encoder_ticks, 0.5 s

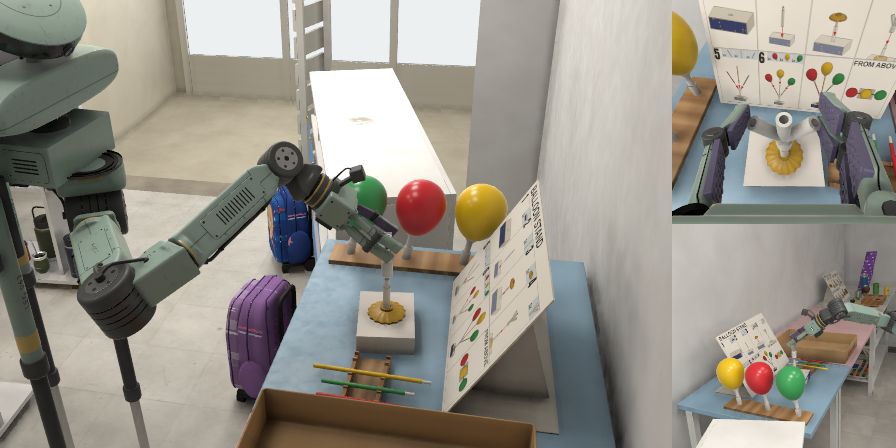R joints 57 90 -68 121 -119 75 52, 811 55 211, 78 17 -60, 21 -98 -1, 69. Torso joints 619. Base. Camera 1059 -1065 877, -26 84 -48, 96 29 -2
2692,3077,1280,3419,690,2903,2642,69,619,0,0,2048

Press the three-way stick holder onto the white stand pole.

2692,3074,1273,3423,680,2905,2650,59,619,0,0,2048
